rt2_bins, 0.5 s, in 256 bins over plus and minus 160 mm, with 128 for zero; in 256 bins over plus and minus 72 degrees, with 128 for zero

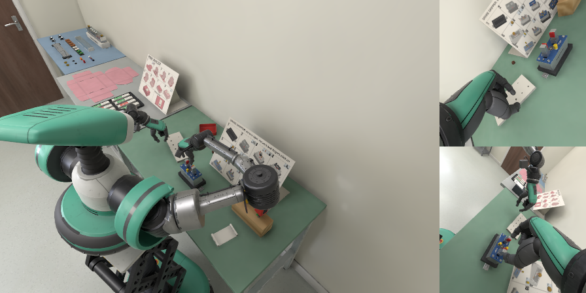R 357 -9 239, 3 4 -100, 22 97 5, 24, tips 15 20 124, 15 74 125, 6 43 74, -10 40 66, -22 39 59. L 436 248 159, 1 1 -100, -73 69 0, 9, tips 14 -29 124, 15 -64 125, 6 -44 74, -10 -40 66, -22 -39 60. Base. Camera -163 -559 1036, 58 42 -70, 57 -82 -1

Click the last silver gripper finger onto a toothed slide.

0 124 124 132 128 128 128 190 128 128 128 128 128 128 128 128 128 128 128 128 128 128 128 128 128 128 128 128 128 231 128 128 128 128 128 128 128 128 128 128 128 128 128 128 128 128 128 128
